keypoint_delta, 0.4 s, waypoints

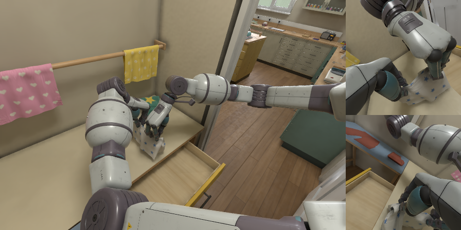R -9 570 562, 0 100 -1, -69 -1 -73, 0, tips 20 47 154, 30 64 155, 4 59 153. L -97 574 647, 1 100 0, -69 0 -72, 0, tips 21 -47 154, 31 -64 155, 6 -61 153. Base. Camera 1526, 7 61 79, 99 -12 0

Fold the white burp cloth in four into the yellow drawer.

R520496488502499502496499496t506540481i498471486m503490495 L520497488t505460481i497529486m501509495 B500500500
